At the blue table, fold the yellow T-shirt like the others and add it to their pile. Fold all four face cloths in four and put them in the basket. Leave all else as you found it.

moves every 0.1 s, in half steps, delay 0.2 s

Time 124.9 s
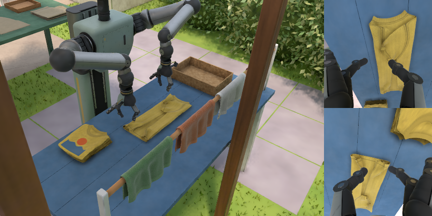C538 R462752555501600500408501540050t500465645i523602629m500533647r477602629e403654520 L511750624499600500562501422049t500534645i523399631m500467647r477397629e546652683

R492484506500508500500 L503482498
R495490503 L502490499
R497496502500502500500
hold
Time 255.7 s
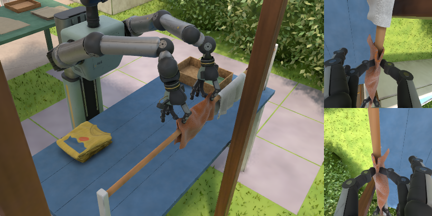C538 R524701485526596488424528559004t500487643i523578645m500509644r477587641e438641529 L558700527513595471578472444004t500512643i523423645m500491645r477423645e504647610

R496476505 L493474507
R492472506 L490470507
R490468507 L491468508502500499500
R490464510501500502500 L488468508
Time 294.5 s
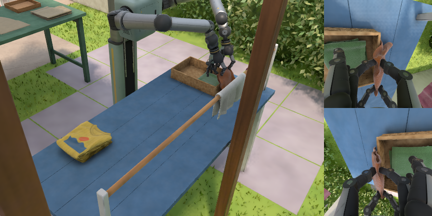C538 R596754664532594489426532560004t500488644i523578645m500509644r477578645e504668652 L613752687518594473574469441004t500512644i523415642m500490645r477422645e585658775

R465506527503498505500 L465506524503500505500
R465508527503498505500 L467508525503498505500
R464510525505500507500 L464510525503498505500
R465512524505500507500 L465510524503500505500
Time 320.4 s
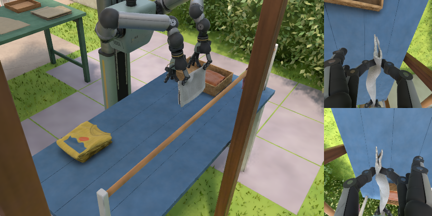C538 R529720589518598495422517560003t500487644i523587642m500509645r477577645e442639594 L562719632509598483579482441004t500512644i523422645m500491645r477421645e554637719

R501502497 B472521500
B483513500
hold
hold
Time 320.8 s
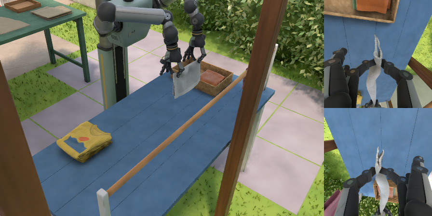C538 R524720605518598495422518560003t500487644i523587642m500509645r477577645e438639609 L557719648509598482579482441004t500512644i523422645m500491645r477421645e550637734

hold
L497500502
hold
hold
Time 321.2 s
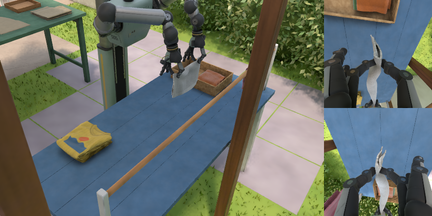C538 R525721603518598495422517560003t500487644i523587642m500509645r477577645e438639609 L557720646509598483579483441004t500512644i523422645m500491645r477421645e550637733

hold
hold
hold
hold
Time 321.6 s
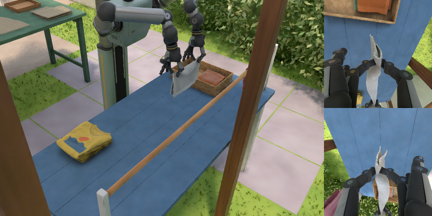C538 R525720604518598495422517560003t500487644i523587642m500509645r477577645e438639609 L557719647509598483579482441004t500512644i523422645m500491645r477421645e550637734

L499502503
R498504501 L499504503
R500508500 L499508503
R500510500 L500510500
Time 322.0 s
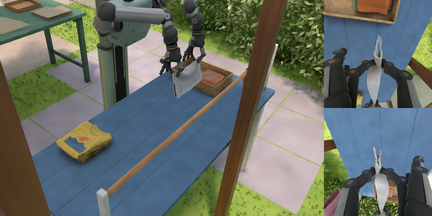C538 R525720604518598495422517560003t500487644i523587642m500509645r477577645e438639609 L557720647509598483579482441004t500512644i523422645m500491645r477421645e550637734

R501512502 L500512500
R499518503 L501516502
R498522501501500502500 L499520503501500502500
R500524500 L499524503
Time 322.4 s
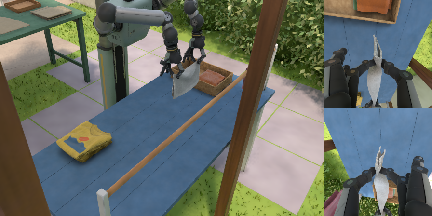C538 R525723603518598495422517560003t500487644i523587642m500509645r477577645e438640608 L557722647509598483579482441004t500512644i523422645m500491645r477421645e550638733

R501526502 L501528502
R499530503 L499530503
R497534502 L498532504
R495536503501500502500 L496536505503500501500
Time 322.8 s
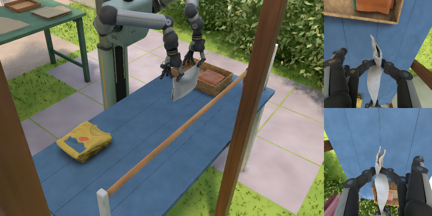C538 R525729603517598496422516560003t500487644i523587642m500509645r477577645e440643607 L558728647508598483579483441004t500512644i523422645m500491645r477421645e552641732

R493540505 L496540508
R492542506 L492542510501500502500
R488542508501500502500 L489544512
R486540512 L486542512
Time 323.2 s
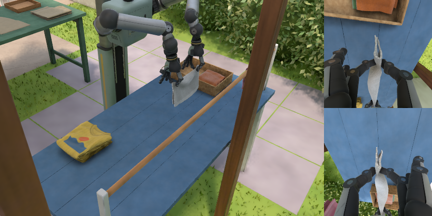C538 R523739604516599496422515560003t500487644i523587642m500509645r477577645e440647605 L557738648507599485579485441004t500512644i523422645m500491645r477421645e554646731

R485540513 L483542514501500502500
R481540515501498502500e495528486 L482540517
R479538515e495530486 L479538519503500501500
R475536517499500503500 L476534519
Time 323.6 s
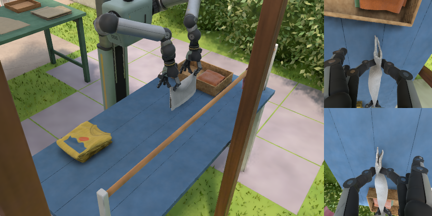C538 R521746606515599497421514560003t500487644i523587642m500509645r477577645e439652603 L554745650506599485579486441004t500512644i523422645m500491645r477421645e557650731

R474534518 L475534520501500502500
R473532521501500502500 L474532523501500502500e506510501
R473530521 L474530523501500502500e503506501
R471530522501500502500 L471528522
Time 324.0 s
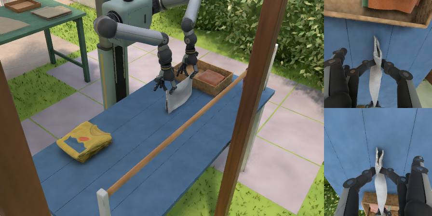C538 R515754611513599498421512560003t500487644i523587642m500509645r477577645e437656601 L548753655506599487579488441004t500512644i523422645m500491645r477421645e558653731

R471530522 L471528522501500502500
R471530522501500502500 L471528525
R471528522 L471530525503500501500
R470528523501500502500 L470528523503500501500
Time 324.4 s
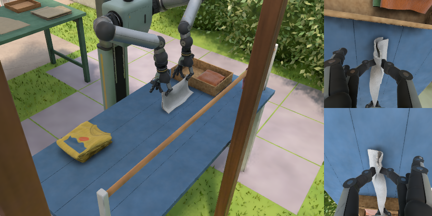C538 R509760614512599498421511560003t500487644i523587642m500509645r477577645e435659599 L543759659505599488580489440004t500512644i523422645m500491645r477421645e559655732

R470528523 L469528522
R471528522501500502500 L471528522501500502500
R471528522 L471530522
R473528521499498503500 L473528521501500502500
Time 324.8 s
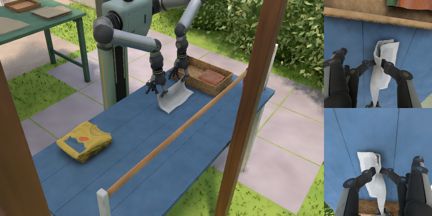C538 R503766619511599499421510560003t500488644i523587642m500509645r477577645e432662598 L536765664504599489580490440004t500512644i523422645m500491645r477421645e560658731

R474528518e494528492 L475528520
R478528518501500502500e492530491 L478526520501500502500
R480526516 L480526516
R483522514 L481524515501500502500
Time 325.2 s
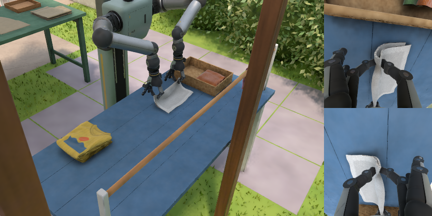C538 R497773623510600499421508560003t500488644i523587642m500509645r477577645e431668596 L531771668503599490580491440004t500512644i523422645m500491645r477421645e561662730

R485522513501500502500 L485522513
R485520510 L488518511
R488518508 L490516510
R491514508 L490516510
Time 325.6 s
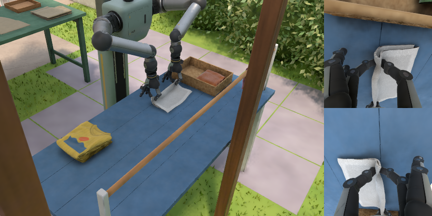C538 R494777626509600500420507560003t500488644i523587642m500509645r477577645e430670596 L528775670503600491580492440004t500512644i523422645m500491645r477421645e561665729

R493512507 L490512507503500501500
R495510506 L493510505
R495506503 L497506502500500500500
R497504502 L498504504
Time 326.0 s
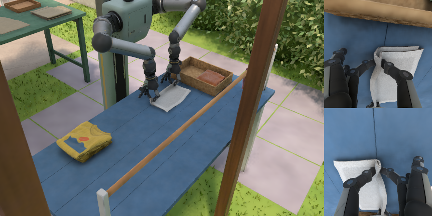C538 R493779627509600500420507560003t500488644i523587642m500509645r477577645e430672595 L526778671502600492580493440004t500512644i523422645m500491645r477421645e561667728

hold
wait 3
R499500503
R502500503 L500502500
hold
